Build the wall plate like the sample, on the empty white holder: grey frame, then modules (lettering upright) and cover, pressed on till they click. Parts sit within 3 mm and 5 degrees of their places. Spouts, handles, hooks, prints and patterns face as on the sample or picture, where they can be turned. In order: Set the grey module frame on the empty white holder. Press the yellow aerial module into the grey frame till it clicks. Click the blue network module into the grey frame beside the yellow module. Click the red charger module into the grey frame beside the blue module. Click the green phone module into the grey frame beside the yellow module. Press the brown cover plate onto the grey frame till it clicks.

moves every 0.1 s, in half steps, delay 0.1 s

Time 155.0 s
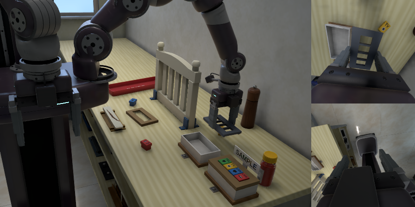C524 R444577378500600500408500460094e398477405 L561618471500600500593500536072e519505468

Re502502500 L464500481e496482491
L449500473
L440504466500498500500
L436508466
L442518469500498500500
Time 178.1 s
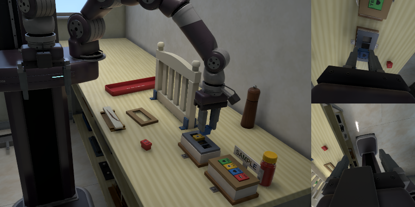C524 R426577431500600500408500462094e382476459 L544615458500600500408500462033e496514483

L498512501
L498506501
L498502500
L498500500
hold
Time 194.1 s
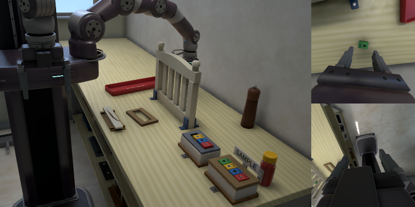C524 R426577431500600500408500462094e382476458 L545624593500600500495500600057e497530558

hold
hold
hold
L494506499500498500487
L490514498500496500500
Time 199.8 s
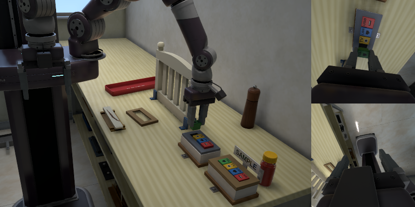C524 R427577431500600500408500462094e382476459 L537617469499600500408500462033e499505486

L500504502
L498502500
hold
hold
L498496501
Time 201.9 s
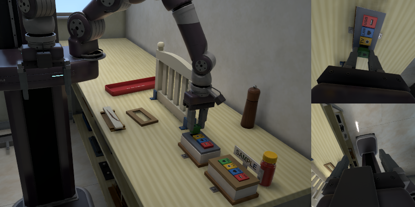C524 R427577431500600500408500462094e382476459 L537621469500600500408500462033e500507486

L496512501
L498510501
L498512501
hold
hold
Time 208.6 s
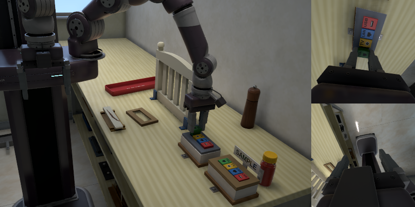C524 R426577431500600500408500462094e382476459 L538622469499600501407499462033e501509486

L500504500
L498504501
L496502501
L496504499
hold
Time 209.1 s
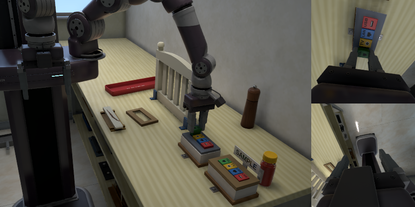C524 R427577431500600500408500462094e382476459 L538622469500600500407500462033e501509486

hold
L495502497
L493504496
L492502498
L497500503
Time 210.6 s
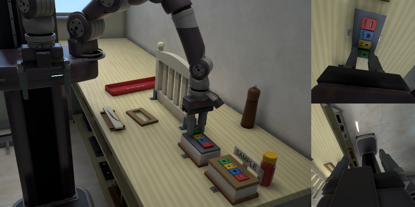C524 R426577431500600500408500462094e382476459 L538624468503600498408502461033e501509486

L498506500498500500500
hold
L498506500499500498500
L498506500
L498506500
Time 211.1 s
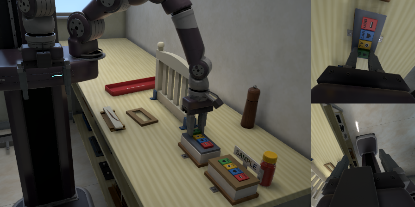C524 R426577431500600500408500462094e382476459 L537625468504600496408502462033e501510486

L498508500498500500500
hold
hold
L500498500
hold
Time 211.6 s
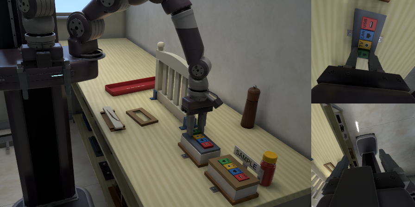C524 R426577431500600500408500462094e382476459 L537625468504600496408502462033e501510486

hold
hold
hold
L498502500503500503500
L498504501509502506500
L498512501
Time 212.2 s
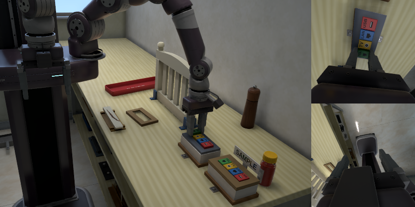C524 R426577431500600500408500462094e382476459 L537625468502600497408501462033e501510486

L495522503
L495532503
L497538503
L497540503503500503500
L497538503
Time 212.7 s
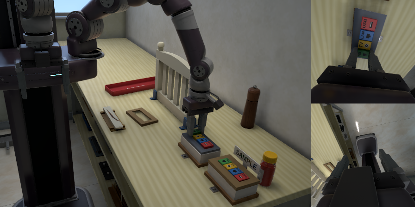C524 R425577431500600500408500462094e382476459 L537625468502600498407501462033e502511485

L497526503
L497516503
L497508503
L497504503
hold
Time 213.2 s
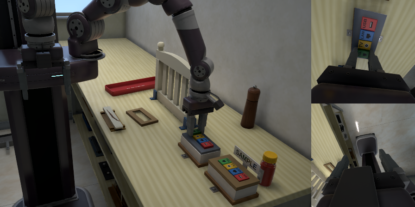C524 R426577431500600500408500462094e382477459 L537625468501600499407501462034e502511485

hold
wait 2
L497514503
L497524503
L497534503
L497544503
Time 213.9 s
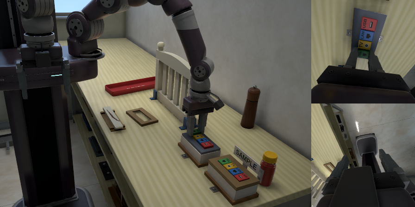C524 R426577431500600500408500462094e382476459 L537625468501600499407501462034e502511485

L497546503
L497542503
L497530503
L497516503
L497508503
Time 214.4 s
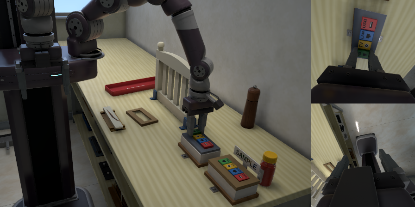C524 R426577431500600500408500462094e382477459 L537625468502600498407501462034e502511485

L497504503
hold
hold
L498498501500500500500
hold
hold
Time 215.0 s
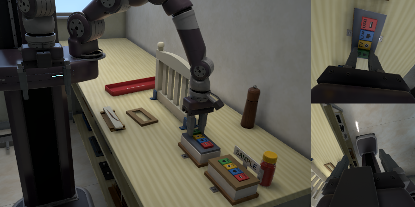C524 R427577431500600500408500462094e382476459 L537625468501600498407501462034e501510485

hold
L498498501500500500512
hold
hold
hold
L498494500502500500500
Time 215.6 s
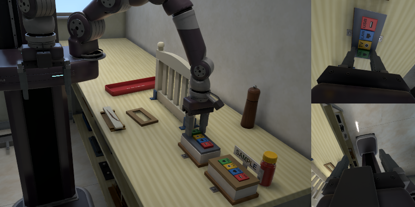C524 R427577431500600500408500462094e382476459 L537625468501600498407500462046e501510486

L498482500504500501500
L498474501
L496480507
L498490510
hold
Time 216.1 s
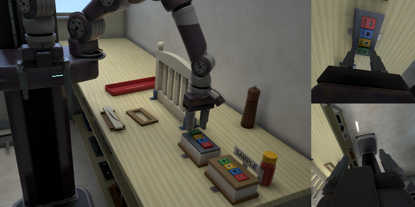C524 R426577431500600500408500462094e382476459 L537621469501600500407501462046e500508486

hold
hold
L498498500500500500467
hold
L498498501
hold
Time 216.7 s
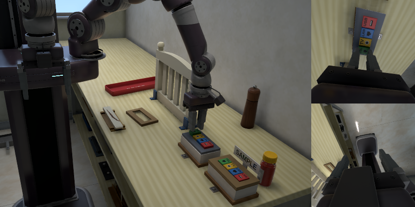C524 R426577431500600500408500462094e382476459 L538621469500600500407500462013e500508486

hold
hold
L496502501
L496508501500498502500
L498510501
L498512501500500500500
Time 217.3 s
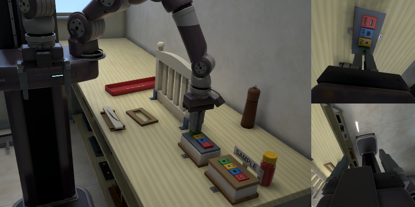C524 R426577431500600500408500462094e382476459 L537623469500600500408500462013e501508486

L498514501
L496524501
L496532501
L496538501
hold
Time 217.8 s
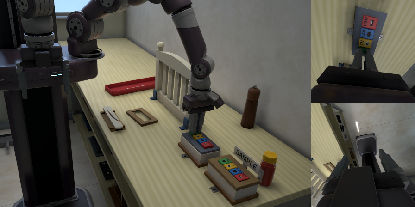C524 R426577431500600500408500462094e382476459 L537624469501600500408501462013e502510486

L496532501
L496514501
L496496501
L496484501
L498472501
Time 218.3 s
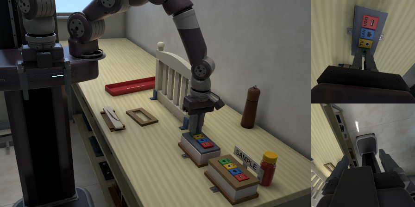C524 R427578431500600500408500462094e382477459 L537624469500600500408500462013e501510486

L496476501
hold
hold
hold
L500498502
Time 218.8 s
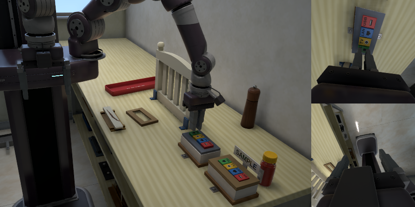C524 R427577431500600500408500462094e382476459 L537621469500600500408500462013e500508486

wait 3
L498498501
hold
hold
L498488501500500500540
L495474503500500500540
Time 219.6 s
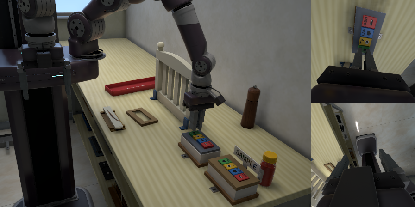C524 R427577431500600500408500462094e382476459 L537621469500600500408500462013e500508486

L485458509500500500540
L469450517500498500540
L438460534500496500521
L412478548500496500500
L401498558500494500500
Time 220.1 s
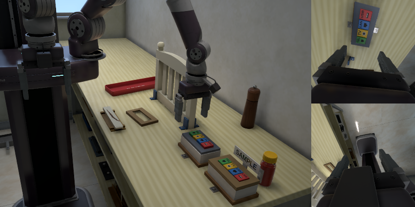C524 R427577431500600500408500462094e382476459 L531612473500600500408500461094e494498490

L400510563500492500500
L405514573500492502500
L414516581501492502500
L424516590501492502500
L434516597500492500500
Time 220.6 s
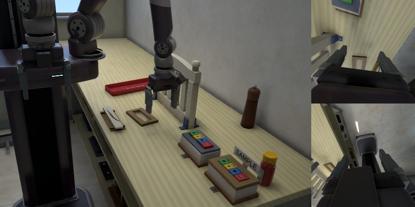C524 R426577431500600500408500462094e382476459 L506614491500600500411500455094e487490498

Re500502500 L444516599500492500500e522506569
L451518595500492500500
L464520580
L472520561502498500500
L481520543
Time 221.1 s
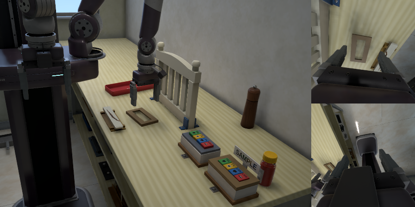C524 R427577431500600500408500462094e382477459 L493620516500600499414500449094e491493517

L486522530
L492520515
L497516505
L500510502
L500506502
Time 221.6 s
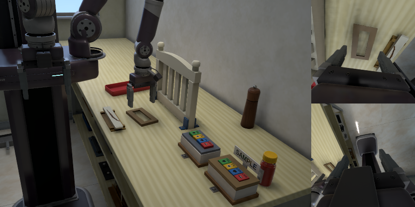C524 R426577431500600500408500462094e382476459 L490625523500600500414500449094e494498524

hold
hold
L498498500
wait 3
L499500498
hold
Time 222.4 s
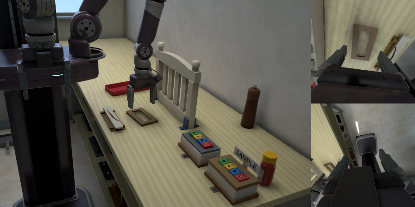C524 R426577431500600500408500462094e382476459 L490626523500600500414500449094e494499525

hold
hold
L498504500
L500512498
L500526498500498500500
L502536499
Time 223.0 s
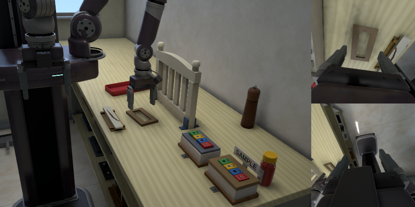C524 R426577431500600500408500462094e382476459 L490629523500600500414500449094e497503524

L500538498
L500534498
L498526500
L498518500
L498510500
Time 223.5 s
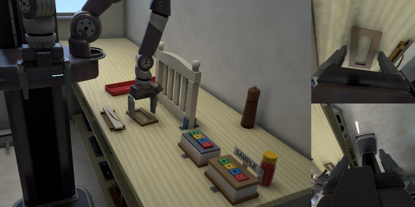C524 R426577431500600500408500462094e382476459 L491637522500600500415500448094e501511525

L498506500
hold
hold
hold
L498498500500500500460
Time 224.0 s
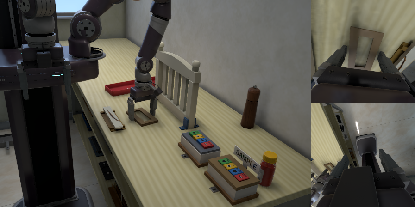C524 R426577431500600500408500462094e382476459 L491639522500600500415500448094e502513525

L500498500500500500460
L500498502500500500460
L498498501500500500490
L498494500500500500490
L498484500500500500490
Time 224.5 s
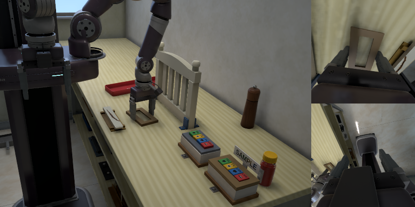C524 R426577431500600500408500462094e382476459 L491639522500600500415500448079e502513525

L499470496
L503454486
L513444466500502500500
L524444438
L534452416500504500500
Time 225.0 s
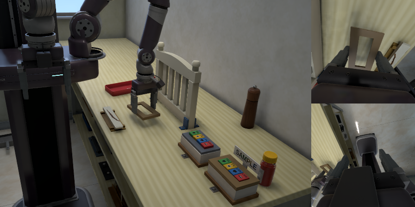C524 R426577431500600500408500462094e382476459 L494627515500600500414500449079e496500515

L538464404498506500500
L543474404498508500500
L549478405498508500500
L556480409500508500500e485498443
L564478411500508500500
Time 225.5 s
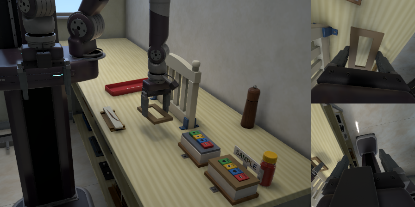C524 R427577431500600500408500462094e381477459 L506620489500600501411500454079e491495495

L571476415498506500500
L580476421498506500500
L586480429498508500500
L588482436498508500500
L582488444499506498500
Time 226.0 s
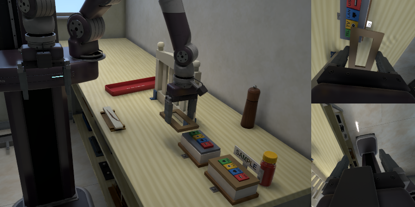C524 R427577431500600500408500462094e381477459 L528614469499600500408499460079e493499486

L569496453
L554506464499502498500
L537518474
L522524485
L508524494
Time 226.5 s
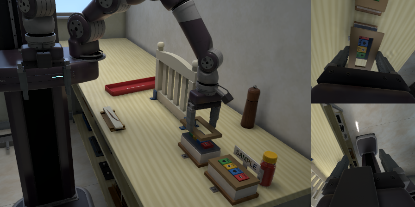C524 R426577431500600500408500462094e381477459 L541616460500600500408500462079e498507483

L500520500
L498514501
L498508501
L498504501
hold
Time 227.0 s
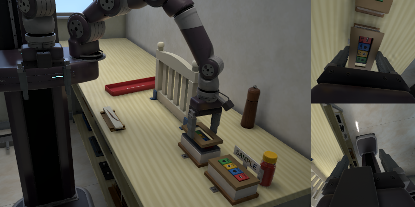C524 R426577431500600500408500462094e381477459 L541621459500600500408500462079e500512481

hold
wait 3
L499508498
L499516498
L499518498
L498514500
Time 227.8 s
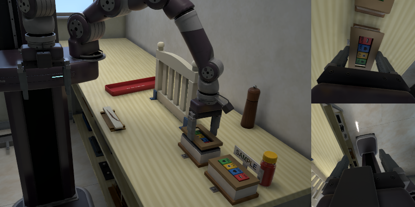C524 R426577431500600500408500462094e381477459 L541623459500600500408500462079e501514481

L498514501
L498516501
L500518502
L500524502
L500532502
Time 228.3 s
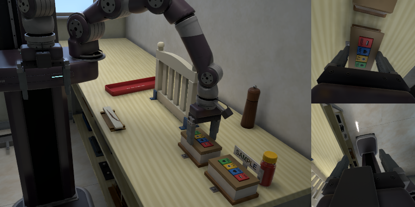C524 R426577431500600500407500462094e381477459 L541627459500600500408500462079e502517480

L500540502
L499542504
L499538504
L499526504
L499510504
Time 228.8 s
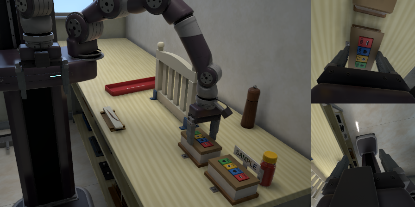C524 R425577431500600500408500462094e381477459 L541627458501600499408500462079e502517480

L499504504
L499500504
L500498502
hold
hold
hold
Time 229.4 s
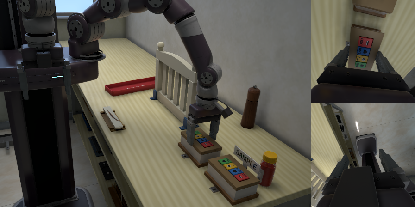C524 R426577431500600500408500462094e381477459 L541627458501600499408500462079e502516480

L500496502
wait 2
L499496504504500501515
hold
L500496502
hold
L498492501500500500500
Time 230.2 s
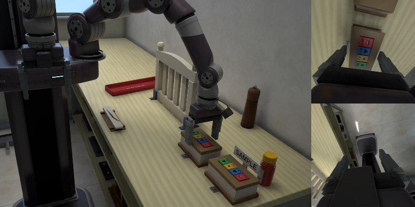C524 R427577431500600500408500462094e381477459 L542627459500600500408500462094e502516480

L498484501
L495468503
L491448502
L478432507
L462418513
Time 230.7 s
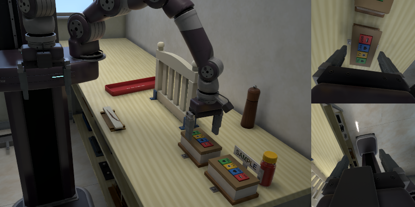C524 R427577431500600500408500462094e381477459 L541620459500600500408500462094e500511481

L446414517
L433418522
L433432522
L439446520
L455462515
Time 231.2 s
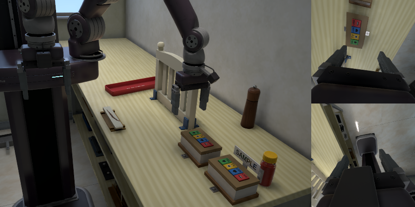C524 R426577431500600500408500462094e381477459 L526599464501600500408501462094e483489488

L468476511
L482486506
L491494504
hold
hold
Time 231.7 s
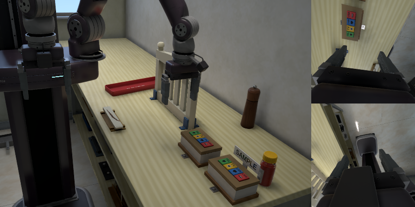C524 R427577431500600500408500462094e381477459 L520594466500600500408500462094e480485490

hold
hold
hold
hold
hold
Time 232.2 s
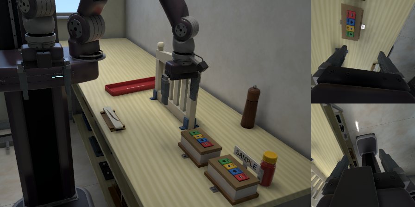C524 R426577431500600500408500462094e381477459 L520594466500600500408500462094e480485490

hold
hold
hold
hold
hold
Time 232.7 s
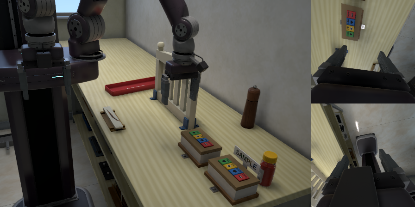C524 R426577431500600500408500462094e381477459 L520594466500600500408500462094e480485490

done
